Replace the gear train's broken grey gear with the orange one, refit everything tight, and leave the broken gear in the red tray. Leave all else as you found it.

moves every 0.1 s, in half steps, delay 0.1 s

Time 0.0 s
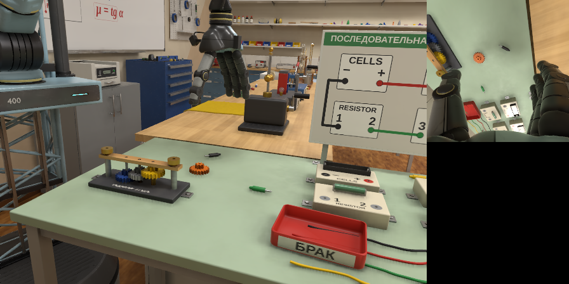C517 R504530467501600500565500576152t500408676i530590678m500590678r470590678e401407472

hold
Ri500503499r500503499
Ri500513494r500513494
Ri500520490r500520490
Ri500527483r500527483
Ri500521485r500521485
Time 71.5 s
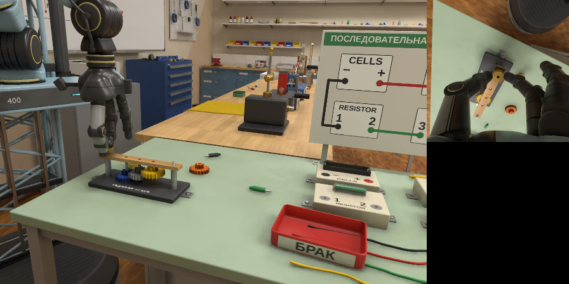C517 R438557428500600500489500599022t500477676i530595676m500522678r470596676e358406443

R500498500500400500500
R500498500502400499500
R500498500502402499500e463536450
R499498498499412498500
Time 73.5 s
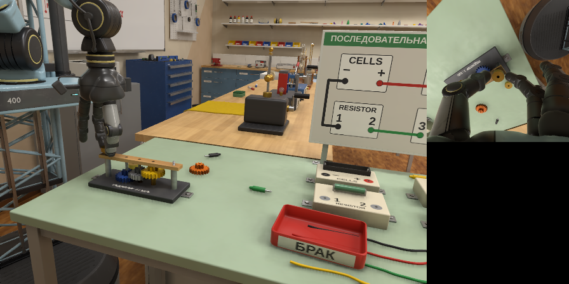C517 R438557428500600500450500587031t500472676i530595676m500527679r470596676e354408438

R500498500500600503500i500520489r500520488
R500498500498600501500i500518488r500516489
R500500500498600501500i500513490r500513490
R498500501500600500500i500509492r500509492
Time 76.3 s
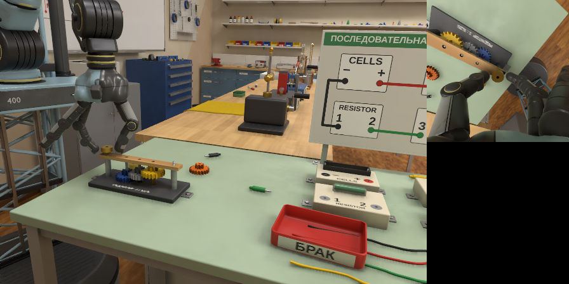C517 R439557428500600500400500496034t500470676i530625657m500528679r470624657e393398485

R500500500498600501500
R500500500498584501500
R500500500500546500500
hold
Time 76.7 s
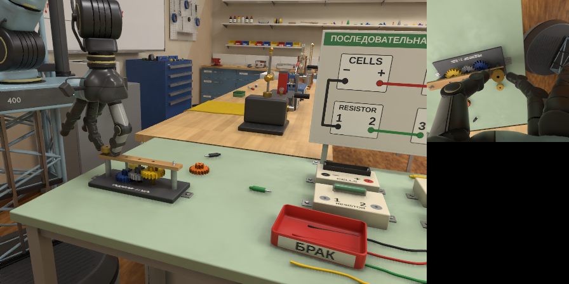C517 R439557428500600500422500562034t500470676i530625657m500528679r470624657e399399491

R499500498
hold
Rt500503500m500496500
R500500500501498502500t500506500m500494500
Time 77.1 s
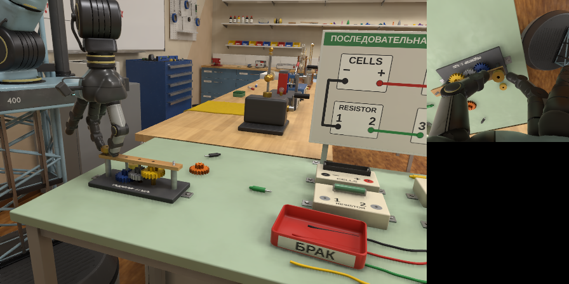C517 R439557428500600500425500567034t500470676i530625657m500528679r470624657e399400492

R500500500500496500500m500494500
R500500500500494500500t500505500m500494500
R500498500500494500500t500505500m500499499
R500500500500490500500t500503499m500494498
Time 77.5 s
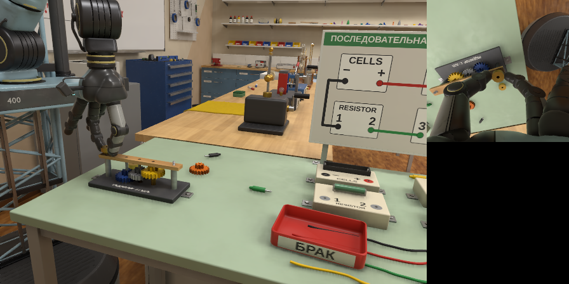C517 R439557428500600500423500564025t500475676i530625657m500523679r470624657e399400491

R500500500500474500500t500507497i500497503m500488495r500495504e488496487
R498500501500440500500t500509496i500492507m500482494r500493506
R499500498502410499500i500492507m500484494r500492506
R499498498502400499500t500510497i500491507r500492506
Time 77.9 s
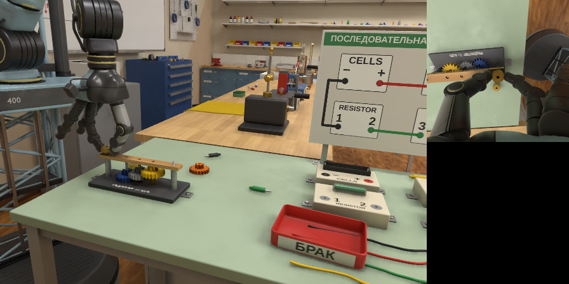C517 R439557428500600500407500537022t500476676i530620661m500522678r470619662e397399489

R499498498502400499500i500491506m500485495r500492506
R500498500502400499500i500493505r500492505
R500498500502402499500i500492505r500492505
R499498498500404497500i500492505r500492505
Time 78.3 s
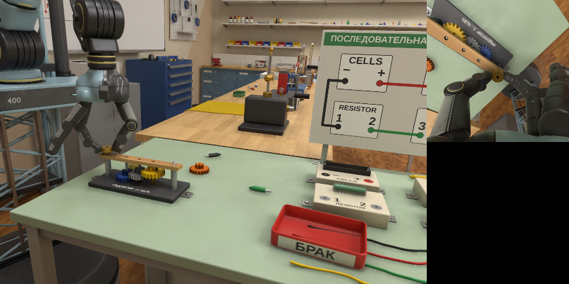C517 R439557428500600500407500464022t500476676i530610669m500521678r470609669e392398483

R499498498500404497500r500492505
R499498498500404500500i500495502r500492505
R500500500500404500500
R500498500502404499500i500496502m500486495
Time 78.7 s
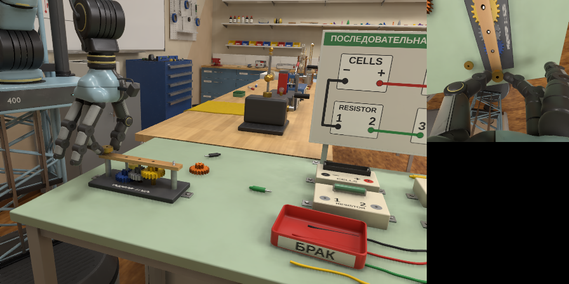C517 R439557428500600500454499411022t500476676i530601673m500521678r470600674e387397478

R499498498502404499500i500494503r500499500
R499500498502404499500
R499498498502404499500e472502469
R499498498502404499500t500511496r500498501
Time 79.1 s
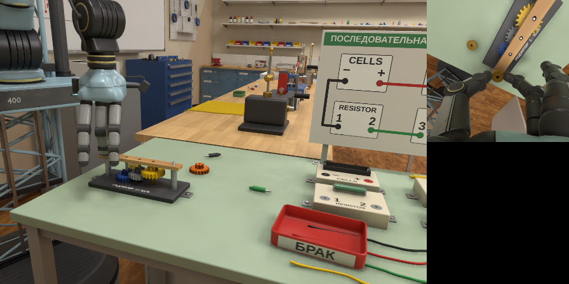C517 R439557428500600500524500403022t500476676i530596676m500521678r470598675e383397473

R499500498502404499500
R500500500500404500500
R499498498500404500500
R499498498502402499500
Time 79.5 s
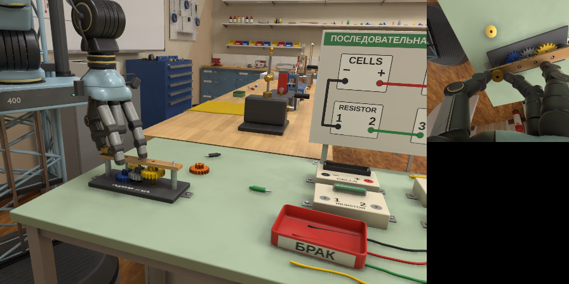C517 R439557428500600499582500442022t500476676i530595676m500521678r470596676e377398467

R499498498502400499500
R499498498500398500500
R499498498500400500500
R499498498503400500500e470510460
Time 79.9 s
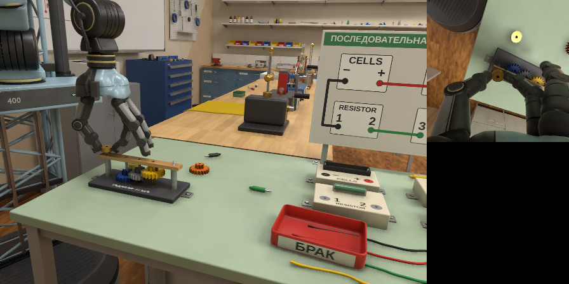C517 R438557428500600499599500514022t500476676i530595676m500521678r470596676e372399461

R499498498503400500500
R499498498500398500500
R499498498499398498500
R499498498500400500500
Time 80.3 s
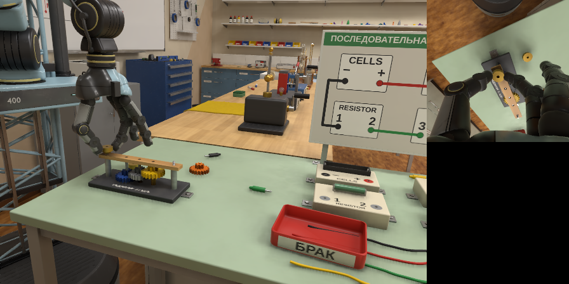C517 R438557428500600500563500578022t500477676i530595676m500522678r470596676e366401454

R499498498500400500500
R500496500500400500500e464522455
R500496500502400499500
R499498498502400499500
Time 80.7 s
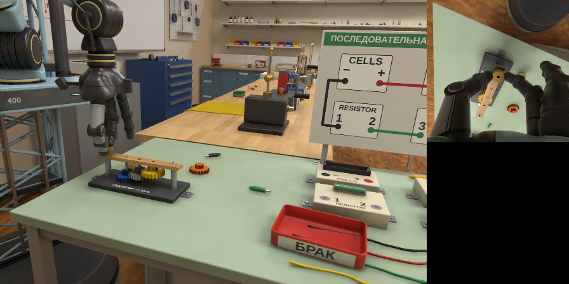C517 R438556428500600500493500600022t500477676i530595676m500522678r470596676e360404446

R500500500500398500500
R500500500500398500500
R500500500500402500500
R500500500500404500500
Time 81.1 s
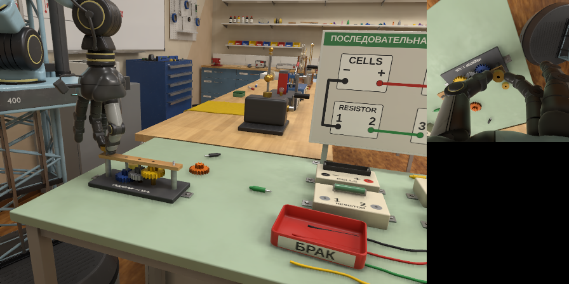C517 R438556428500600500426500568022t500477676i530595676m500522678r470596676e352410436

R500498500500422500500
R500498500500460500500
hold
R501500502500500500500
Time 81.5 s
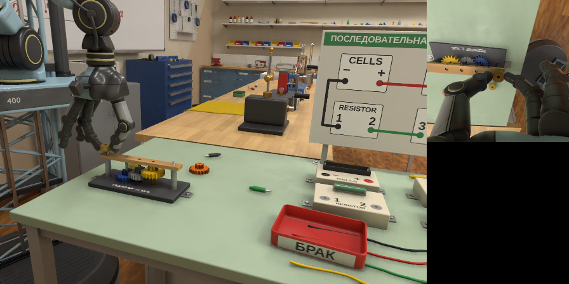C517 R438556428500600500404500529022t500477676i530595676m500522678r470596676e347416429

hold
hold
hold
R498498501
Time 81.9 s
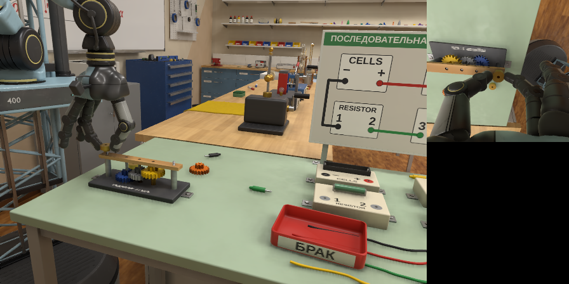C517 R438556428500600500404500529022t500477676i530595676m500522678r470596676e347416429

R498496501
R500492500
R500490500
R500490500
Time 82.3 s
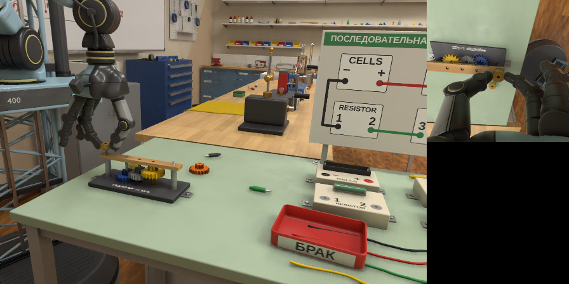C517 R438555428500600500404500529022t500477676i530595676m500522678r470596676e347415429

hold
hold
hold
R496492495500504500500
R492486489500512500500
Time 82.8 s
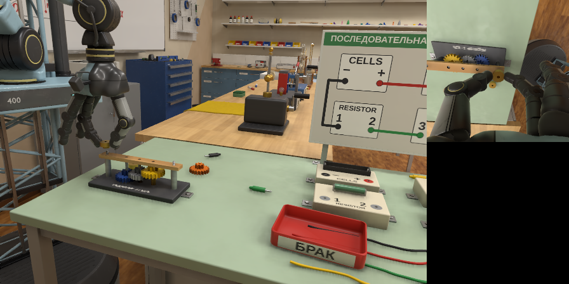C517 R438554428500600500404500529022t500477676i530595676m500522678r470596676e346415430

R482490473500524500500
R473500458500534500500
R464514442500546500500
R458526437500554500500
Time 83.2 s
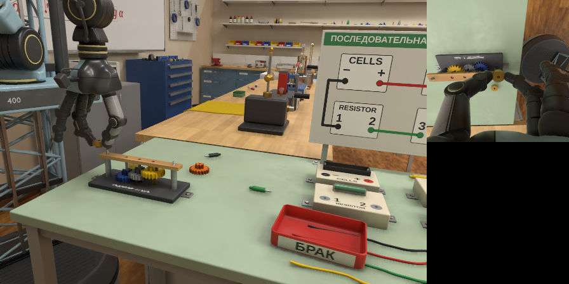C517 R435552423500600500410500544022t500477676i530595676m500522678r470596676e343413432

R460544443500558500500
R469558456500556500500
R480566470500552500500
R488566481498548501500
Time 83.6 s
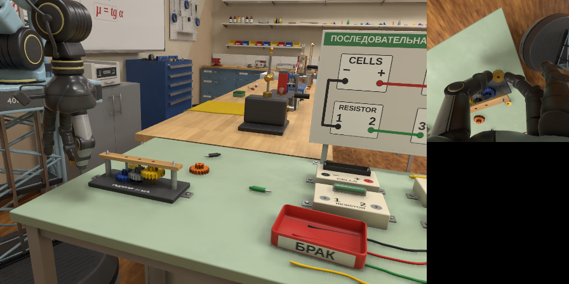C517 R427561411500600501436500576022t500477676i530595676m500522678r470596676e343414430

R494554492498532501500
R499538498498514501500
R500522500
R500512500
